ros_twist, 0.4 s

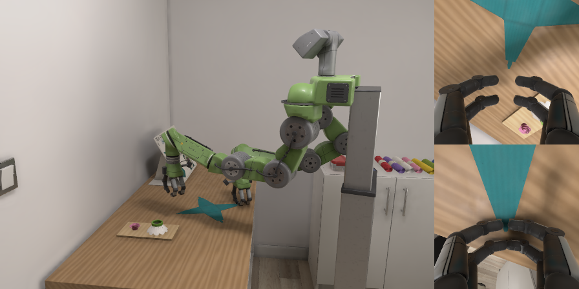R 394 -101 -2, -2 -1 -100, 71 -71 0, 6, tips 18 -12 130, 18 10 130, -18 6 130, -18 -6 130. L 623 135 97, 4 -8 -100, -83 56 -7, 24, tips 18 20 130, 18 -20 131, -18 -20 131, -18 20 131. Base. Camera -142 1403 657, 39 -89 -22, -91 -40 0

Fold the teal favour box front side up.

right_twist: {linear: {x: 0.000, y: -0.001, z: 0.000}, angular: {x: 0.00, y: 0.00, z: 0.00}}
right_gripper: {position: 0.000}
right_thumb: {thumb_x: 0.000, thumb_y: 0.000, thumb_z: 0.000}
right_index: {index_x: 0.000, index_y: 0.000, index_z: 0.000}
right_middle: {middle_x: 0.000, middle_y: 0.000, middle_z: 0.000}
right_ring: {ring_x: 0.000, ring_y: 0.000, ring_z: 0.000}
left_twist: {linear: {x: 0.002, y: -0.014, z: -0.124}, angular: {x: 0.19, y: 0.03, z: -0.40}}
left_gripper: {position: 0.024}
left_thumb: {thumb_x: 0.000, thumb_y: 0.000, thumb_z: 0.000}
left_index: {index_x: 0.000, index_y: 0.000, index_z: 0.000}
left_middle: {middle_x: 0.000, middle_y: 0.000, middle_z: 0.000}
left_ring: {ring_x: 0.000, ring_y: 0.000, ring_z: 0.000}
cmd_vel: {linear: {x: 0.000, y: 0.000}, angular: {z: 0.000}}
